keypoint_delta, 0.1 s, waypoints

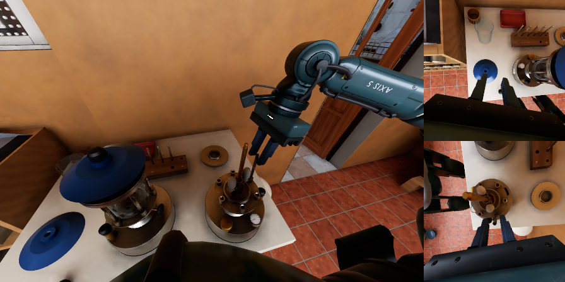R 114 254 246, -23 97 -9, -36 0 93, 25. L -436 199 110, 2 91 42, 100 -1 -3, 32. Base. Camera 488, 0 64 77, 100 0 0

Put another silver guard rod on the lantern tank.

R500486501501500494497500502 L500500500499500500499500500 B499500500
